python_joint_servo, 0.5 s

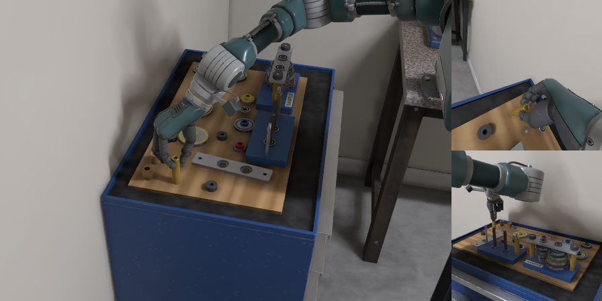R joints 73 22 -89 87 52 -54 39, 602 77 76, 0 0 -100, 83 56 0, 11, tips 16 33 124, 24 58 125, 7 60 126, -10 40 63, -21 40 57. Torso joints 861. Base. Camera 334 950 831, 14 -77 -62, -98 -21 3
arm.servo_j([1.279, 0.383, -1.546, 1.511, 0.905, -0.935, 0.689])
arm.gripper.move(0.011)
arm.move_thumb(0.016, 0.033, 0.124)
arm.move_index(0.024, 0.058, 0.125)
arm.move_middle(0.007, 0.060, 0.126)
arm.move_ring(-0.010, 0.040, 0.063)
arm.move_little(-0.021, 0.040, 0.057)
torso.move(0.861)
base.move(0.000, 0.000, 0.000)

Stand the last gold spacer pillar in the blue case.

arm.servo_j([1.330, 0.432, -1.528, 1.611, 0.940, -0.997, 0.711])
arm.gripper.move(0.000)
arm.move_thumb(0.015, 0.041, 0.122)
arm.move_index(0.023, 0.054, 0.125)
arm.move_middle(0.006, 0.054, 0.124)
arm.move_ring(-0.010, 0.040, 0.059)
arm.move_little(-0.021, 0.041, 0.053)
torso.move(0.863)
